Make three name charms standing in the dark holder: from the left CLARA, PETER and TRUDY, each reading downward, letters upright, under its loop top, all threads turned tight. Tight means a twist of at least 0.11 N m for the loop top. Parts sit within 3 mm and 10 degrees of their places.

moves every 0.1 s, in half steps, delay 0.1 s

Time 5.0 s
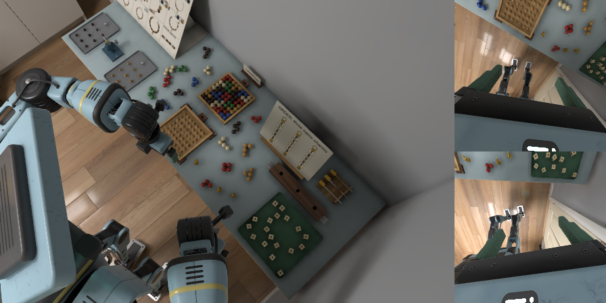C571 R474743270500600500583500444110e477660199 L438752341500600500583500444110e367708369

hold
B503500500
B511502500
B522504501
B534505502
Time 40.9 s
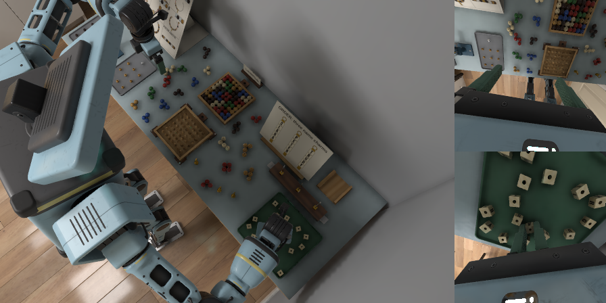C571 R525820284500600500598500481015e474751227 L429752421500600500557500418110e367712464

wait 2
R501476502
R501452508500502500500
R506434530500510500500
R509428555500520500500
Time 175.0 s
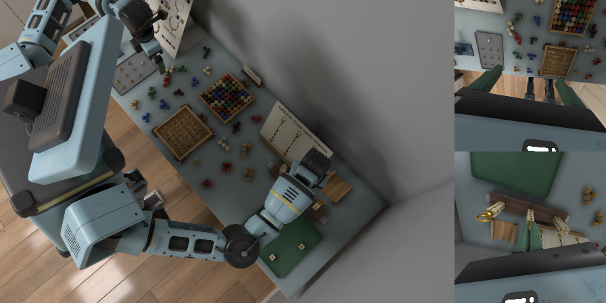C571 R551789325501600501406501535003e497746269 L429752421500600500557500418110e367712464

R499504498
R500502500498500501529
hold
R500500500500500500500
hold
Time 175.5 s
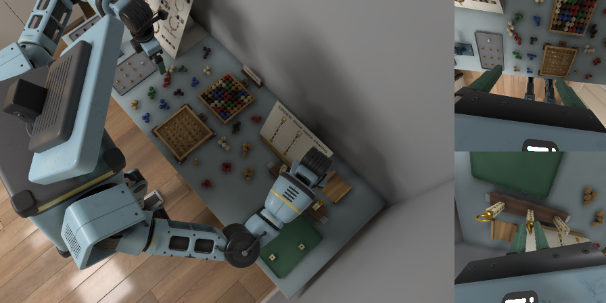C571 R551790325501600500406501535032e497746269 L429752421500600500557500418110e367712464

R499500498500492500500
R500500500500450500500
R500500500500406500500
R500498500500388500500e506482493
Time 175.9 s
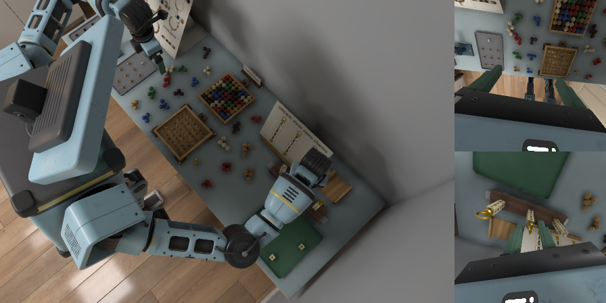C571 R551790325501600500400501498032e497745269 L429752421500600500557500418110e367712464

R501498502501384502500
R500500500501384502500
R500502500500384500500
R500500500500382500500
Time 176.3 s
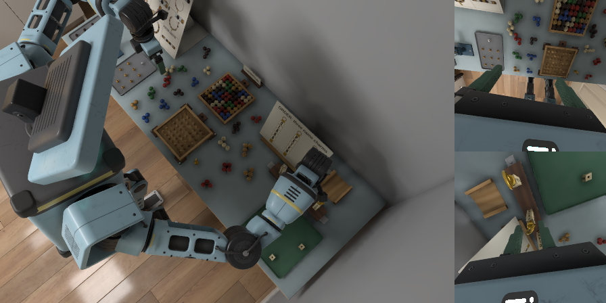C571 R551790325501600500430501429032e498742268 L429752421500600500557500418110e367712464

R498500501500384500500e504486494
R500500500500384500500
R500498500500384500500
R500500500500384500500
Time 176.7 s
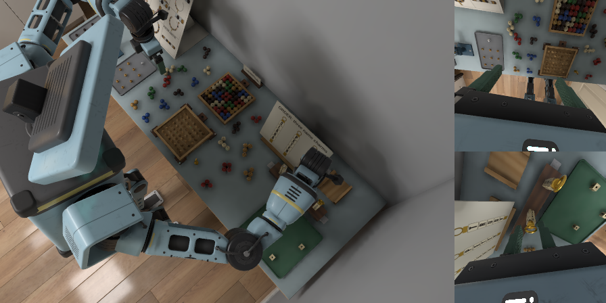C571 R551789325501600500523500403032e499740267 L429752421500600500557500418110e367712464

R500500500501384502500
R500500500500382500500e503486497
R500500500500384500500
R500500500500384500500
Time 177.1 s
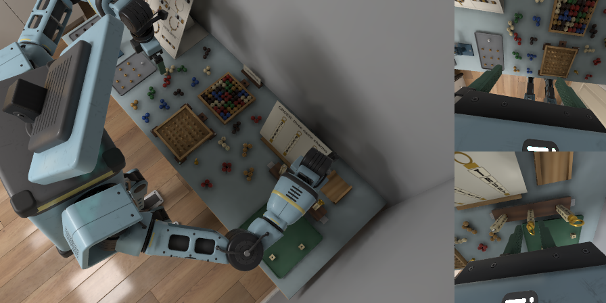C571 R551789325501600500590499457032e499737266 L429752421500600500557500418110e367712464

R500500500500384500500
R500498500500382500500
R500500500500384500500
R500502500500384500500e503488497
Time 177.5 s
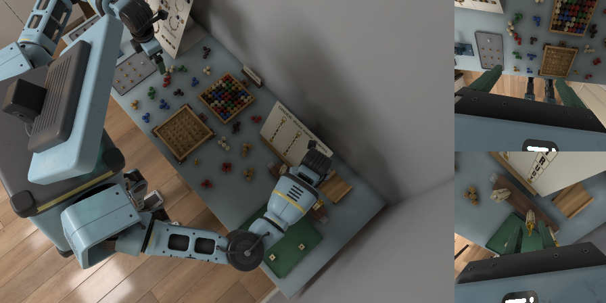C571 R551789325501600500594499533032e499736266 L429752421500600500557500418110e367712464

R502500499500382500500
R502498499500384500500
R500498500500384500500
R500500500500384500500
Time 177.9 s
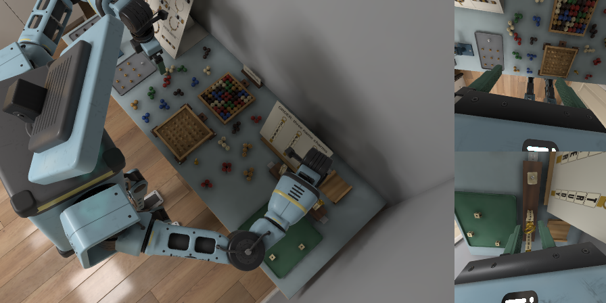C571 R551789325500600500533500594032e500734266 L429752421500600500557500418110e367712464

R500500500500384500500
R500500500502384499500e503490497
R500500500502392499500
R502500499500434500500
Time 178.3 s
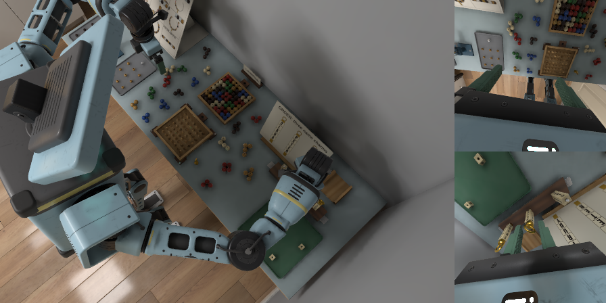C571 R551789325501600501448500585032e500733265 L429752421500600500557500418110e367712464

R500500500500478500467
hold
hold
hold
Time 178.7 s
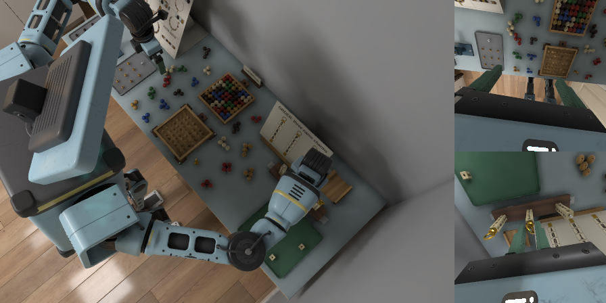C571 R551789325501600501432500573006e500733265 L429752421500600500557500418110e367712464

hold
hold
R500500500500508500500
R500500500500550500500
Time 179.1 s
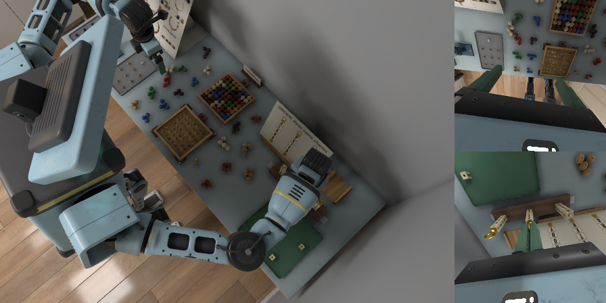C571 R551789325501600501434500575003e500733265 L429752421500600500557500418110e367712464

R500502500500594500500
R500502500500614500500
R500502500500616500500e500502500
R498502501500616500500
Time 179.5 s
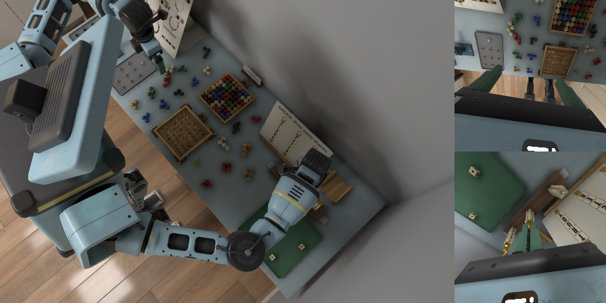C571 R551789325501600500508500600003e500734265 L429752421500600500557500418110e367712464

R498502501501616502500
R498502501501618502500
R498502501501618502500
R499502503500616500500e499504503
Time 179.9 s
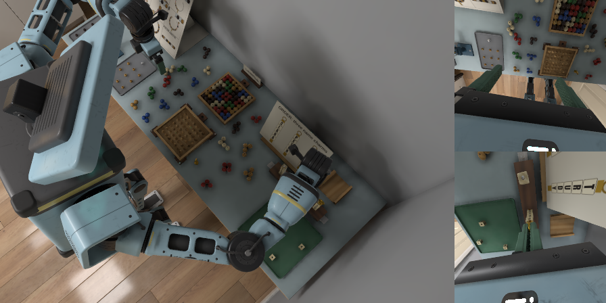C571 R551789325501600500583499556003e500736266 L429752421500600500557500418110e367712464

R499502503500616500500
R499502503503616501500
R501502502503618501500
R499502503502618499500
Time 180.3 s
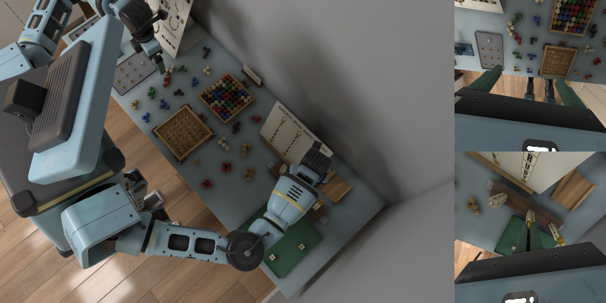C571 R551789325501600500592499460003e499738266 L429752421500600500557500418110e367712464

R499502503502616499500e498504501
R501502502502614499500
R501502502502616499500
R501502502502616499500
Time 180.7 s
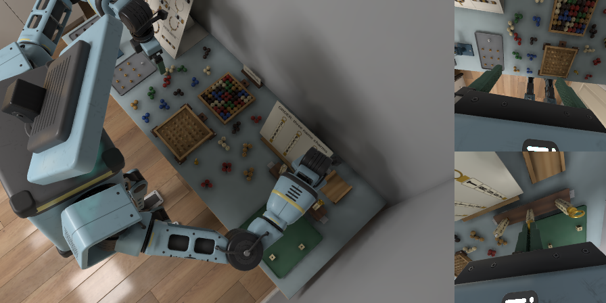C571 R551789325501600500538500407003e499739267 L429752421500600500557500418110e367712464

R503502501502618499500
R503502501500618500500e499508503
R503502501500616500500
R500502500500616500500
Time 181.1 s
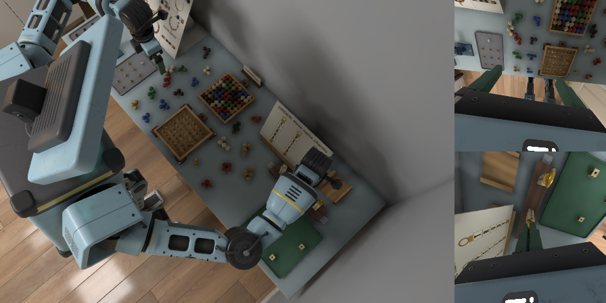C571 R551789325500600500441500419003e498741268 L429752421500600500557500418110e367712464

R500502500499616498500
R500502500499616498500e496508502
R501502497500618500500
R501502497500616500500
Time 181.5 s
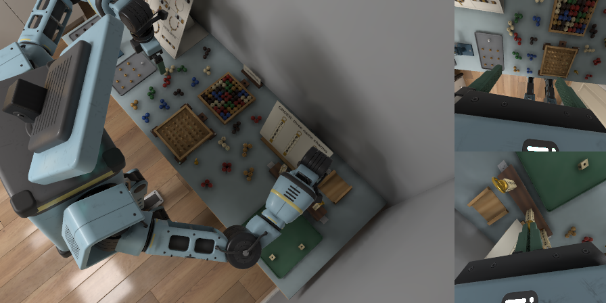C571 R551789325501600500401501483003e498744269 L429752421500600500557500418110e367712464

R499504498500610500500
R500504500500568500500
hold
hold
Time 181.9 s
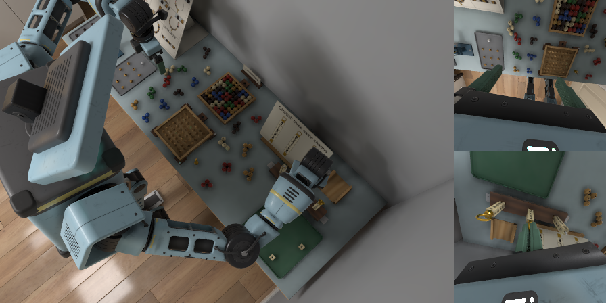C571 R551789325501600501406500535003e497746270 L429752421500600500557500418110e367712464

R499502498500500500500
hold
hold
R500504500500498500530
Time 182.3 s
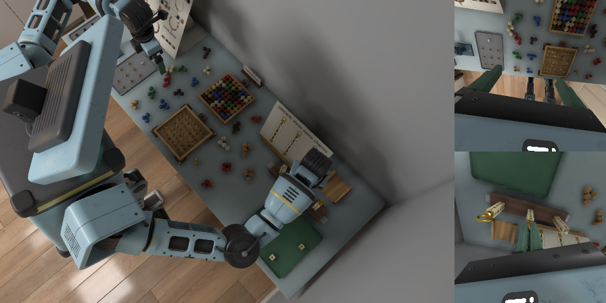C571 R551789325501600501407500536003e497746269 L429752421500600500557500418110e367712464

hold
hold
hold
R500498500
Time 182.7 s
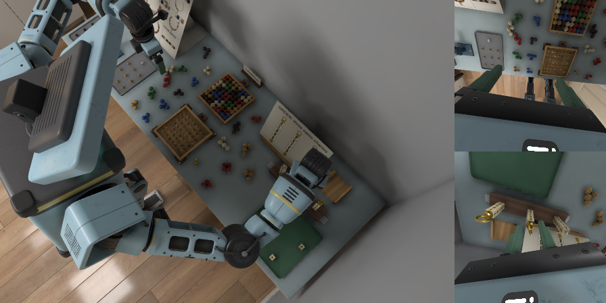C571 R551790325501600501406500535033e497746269 L429752421500600500557500418110e367712464

hold
R500500500500492500500
R500500500500452500500
R500500500500408500500e506484493
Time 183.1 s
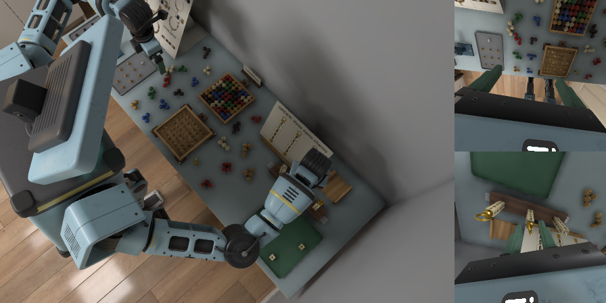C571 R551790325501600501402501520033e497746269 L429752421500600500557500418110e367712464

R500498500500386500500
R500498500500382500500
R500500500500382500500
R500500500500384500500
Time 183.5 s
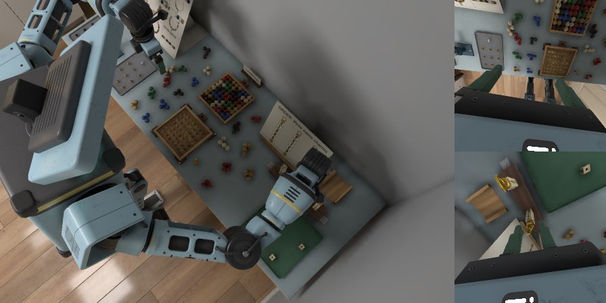C571 R551790325501600500422501437033e498743268 L429752421500600500557500418110e367712464

R501500502500384500500e505484496
R500500500500384500500
R500498500500384500500
R498500501500384500500
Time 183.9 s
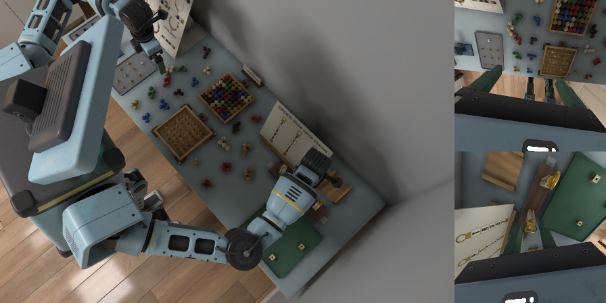C571 R551790325501600500500500400033e499740267 L429752421500600500557500418110e367712464

R500500500500382500500
R500500500500382500500
R500500500500384500500e504486498
R500500500500384500500
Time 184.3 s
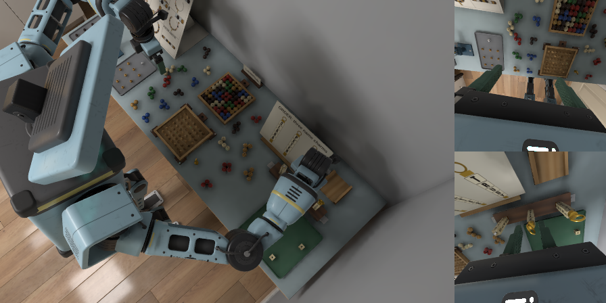C571 R551790325501600501578500438033e499738266 L429752421500600500557500418110e367712464

R501500497500384500500
R499500498498384501500
R500500500500384500500
R501500502500384500500
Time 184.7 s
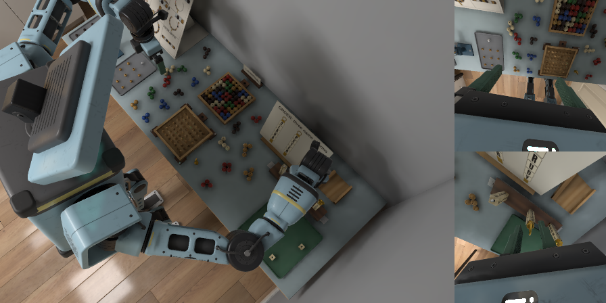C571 R551790325501600501597499522033e499737266 L429752421500600500557500418110e367712464

R500500500500384500500e503488497
R500500500500382500500
R502500499500384500500
R502498499500384500500
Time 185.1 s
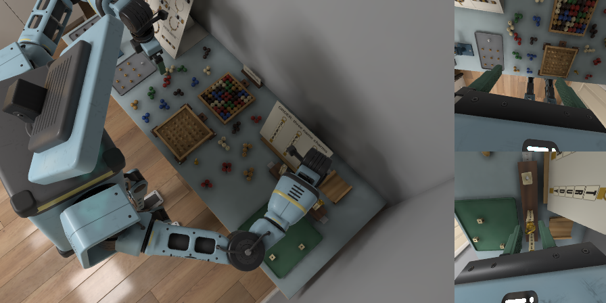C571 R551790325500600500544500590033e500735266 L429752421500600500557500418110e367712464

R500498500500384500500
R500500500500382500500
R500500500502382499500e503488497
R500500500502392499500
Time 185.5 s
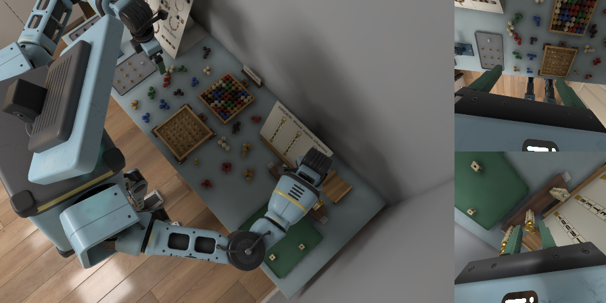C571 R551789325501600500457500590033e500733265 L429752421500600500557500418110e367712464

R500500500500434500500
R501502502500478500467
hold
hold
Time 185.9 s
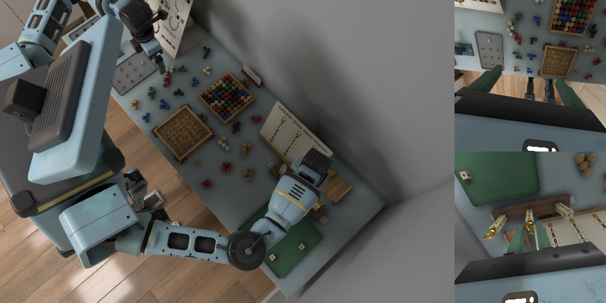C571 R551790325501600501432500574010e500733265 L429752421500600500557500418110e367712464

R499500498
R499500498500508500500
R500500500500550500500
R500500500498594501500
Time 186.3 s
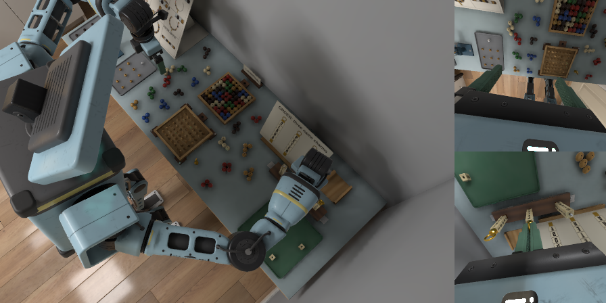C571 R551790325501600501446500584003e500733265 L429752421500600500557500418110e367712464

R498500501498612501500
R497500499500616500500e499502498
R497500499501618502500
R498500501501616502500
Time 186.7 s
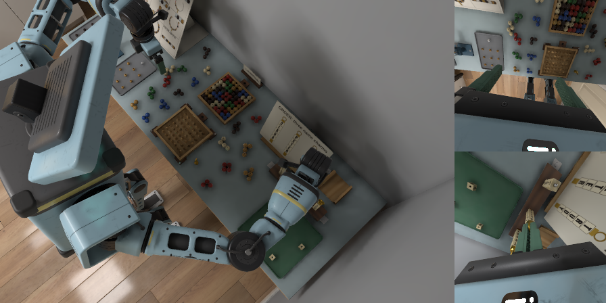C571 R551790325501600500529499596003e500734265 L429752421500600500557500418110e367712464

R498500501501616502500
R498500501501616502500
R499500503503618501500e500504500
R499500503502618499500
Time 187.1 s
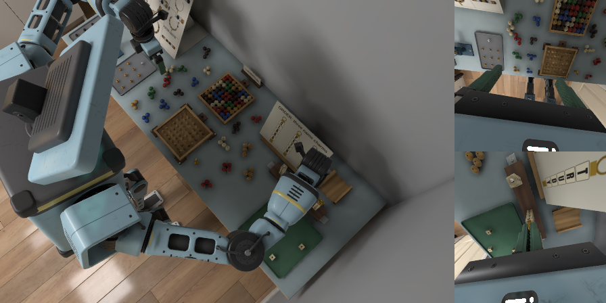C571 R551790325501600500597499526003e500736266 L429752421500600500557500418110e367712464

R499500503502616499500
R499500503503616501500
R499502503503618501500
R501502502502616499500e498504501
